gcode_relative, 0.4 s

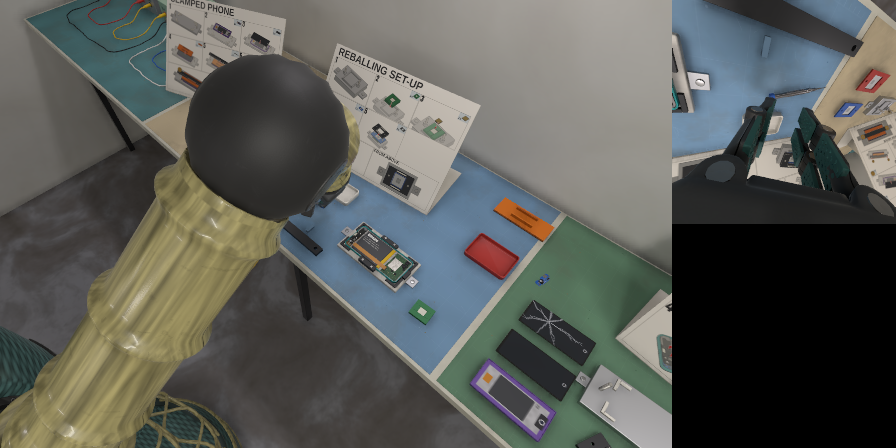R 782 -226 90, 41 32 -85, 24 87 44, 33. Base. Camera 218 -550 856, 52 26 -81, 44 -90 -1

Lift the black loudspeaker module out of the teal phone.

G91 G1 X-8.4 Y-26.0 Z3.7 A11.2 B5.1 C-36.8 S33.9
